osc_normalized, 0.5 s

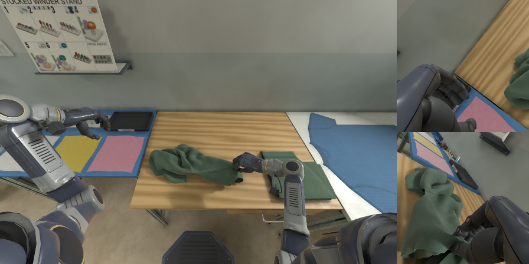R 429 -180 232, 20 37 -91, 44 79 42, 0, tips 15 36 126, 22 51 126, 2 51 126, -13 48 122, -28 49 110. L 460 366 464, 8 -4 -100, -90 42 -9, 30, tips 14 -25 124, 21 -69 125, 4 -69 125, -13 -70 122, -28 -72 109. Base. Head 0 49. Camera 111 1 866, 66 0 -75, 0 -100 0

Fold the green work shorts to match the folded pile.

[0.094, -0.306, 0.180, 0.025, -0.014, 0.004, 1.00, 0.000, 0.000, 0.000, 0.000, 0.000, 0.000, 0.000, 0.000, 0.000, 0.000, 0.000, 0.000, 0.000, 0.000, 0.000, 0.001, -0.005, 0.001, 0.000, 0.000, 0.000, 0.38, 0.000, 0.000, 0.000, 0.000, 0.000, 0.000, 0.000, 0.000, 0.000, 0.000, 0.000, 0.000, 0.000, 0.000, 0.000, 0.000, 0.000, 0.000, 0.000, 0.000]
